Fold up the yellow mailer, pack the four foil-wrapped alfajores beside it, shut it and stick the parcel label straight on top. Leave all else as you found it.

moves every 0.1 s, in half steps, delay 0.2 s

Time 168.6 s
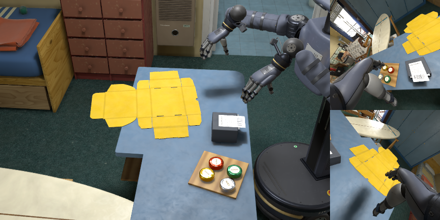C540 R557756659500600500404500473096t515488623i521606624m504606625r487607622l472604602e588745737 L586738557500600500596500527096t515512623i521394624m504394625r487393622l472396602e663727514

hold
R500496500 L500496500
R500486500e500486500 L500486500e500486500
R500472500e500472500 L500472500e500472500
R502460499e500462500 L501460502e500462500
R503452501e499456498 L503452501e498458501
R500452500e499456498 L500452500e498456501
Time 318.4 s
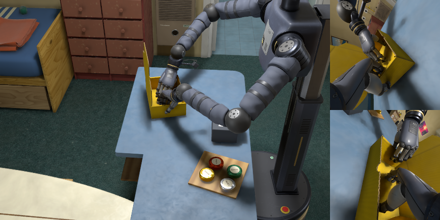C540 R498807648478597504473498404080t512499624i518594625m504593625r488594622l472596606e557737730 L498801612459591500512505401019t515467623i521434625m504434624r488436622l472434609e563744525

L492506503t502485495i499510498
Lt502483494i500511497r500501500
Lt503481494i499512497m500503499r500502500l500501500
Lt503480493i499513496
Lt503479492m500504499
L492506503503500501500t503478492i500514496
L493506500512506507500t503477491
L495506496520514516500
L497506495525516520500t503475490i499516495m500504498
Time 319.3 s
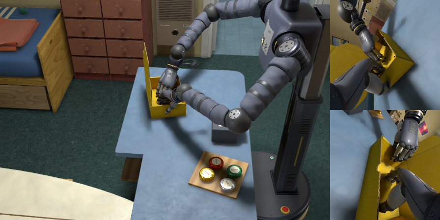C540 R498807648478597504473498404080t512499624i518594625m504593625r488594622l472596606e557737730 L498800612458591501511507401016t515467623i521435625m504436624r488438622l473436609e563744525

L496506498526516519500
L496504498526516519500t503475490i498519494m500506498r500505498
L494504499525514520500
L493502500518510512500t503475489i499520493m501507497
L492500503509504506500t503475489i500521492
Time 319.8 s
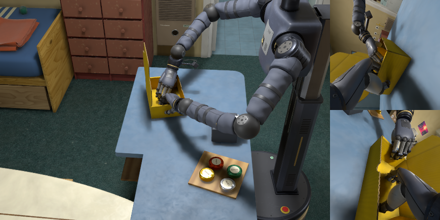C540 R498807648478597504473498404080t512498624i518594625m504593625r488594622l472596606e557737731 L498801611445579527494528404014t516463622i521433626m504435625r488438622l473436609e570746519

Lt503475489i499522492m501508496
Lt503474488i498523491m500509495r501506498
Lt502477490i498520493m500508496r501505498
L492500510497498495500t501490497i501509498m500503499r500502499
L490500514490492485500t500501500i501499500m500499500r500499500
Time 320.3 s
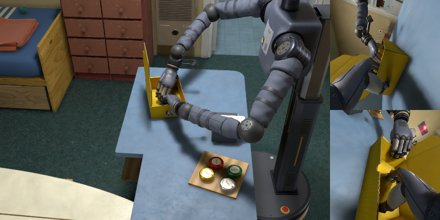C540 R498807648478597504473498404080t512498624i518594625m504593625r488594622l472596606e557737730 L498801610443576532491532406013t516462622i520433626m504435625r487438622l473436609e575751519

L488502515486490483500t500502500i501498500m500498500r500498500l500498500
L487506516485488481500t500502500i500496500m500496500r500496500l500496500
L487510516483488478500t500501500l500496500
L485514514479490475500m500499500
L483520514478490474500r500499500
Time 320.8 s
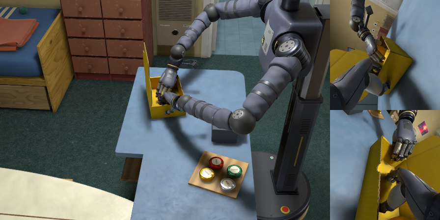C540 R498807648478597504473498404080t512498624i518594625m504593625r488594622l472596606e557737730 L497801612452586518502521402021t516468622i522430626m504432625r488435622l473433609e566741520

L482520512478490474500
L483520511478490474500t500496499
L483518511478490474500t499503501i499506499m500502500r500503500l500502500
L487516506488494482500t500490498i499510497l500503500
L492512503503500493500t502473491i499518495m500506498
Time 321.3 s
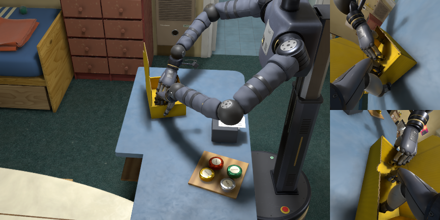C540 R498807648478597504473498404080t512499624i518594625m504593625r488594622l472596606e557737730 L495804613472596495514499401026t516472623i522429626m504432625r487434622l473432609e556737529

L495508496509502499500t505457479i499521492m500510496
L495506496512504500500t505457479i499520493
L494506499512504500500i499522492m500510496r501508497l500501500
L494506499513502501500m501511496
L494504499513502501500t504462481
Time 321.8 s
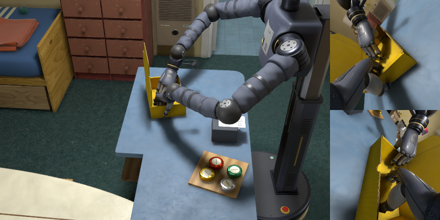C540 R498807648478597504473498404080t512498624i518594625m504593625r488594622l472596606e557737731 L495805612476597498514501401019t516468623i521434625m504434624r487435622l473435609e554738531

L493504500512502500500t504464481
L494502502512502500500
L494502502513504501500
L493498504518504502500t504469484i500518493r500507498
L493496504523506506500
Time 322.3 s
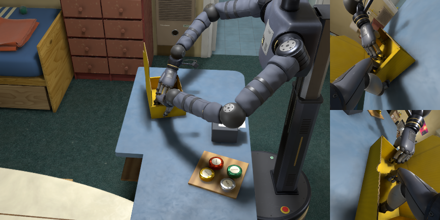C540 R498807648478597504473498404080t512498624i518593625m504593625r488594622l472596606e557737731 L495805610475597507511510401009t516462621i520438624m505438624r488439621l472436609e558740528

L493492504527506509500t504470484i499517494m500508497r500506498l500504500
L493490504527506509500
L492488505519504507500i499517493m500509497r501507497
Li500517492r501508497l501503499
Lt504469483l501504499
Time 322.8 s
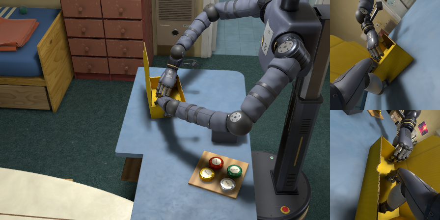C540 R498807648478598504473498404081t512498624i519593625m504593625r488594622l472596606e557737731 L495805610471592526505529404003t516460621i519442624m505441623r487441621l472437610e565747525

Li500516493
Lt503470484m500507496l501503499
L494490509500496512500t503474488i501513495m500506497
L497492509491494523500t502477490i500511496m500505498r501506498
L498494511486492530500t501480492i500509497m500504498l501502500
L500496512485492531500t501481492
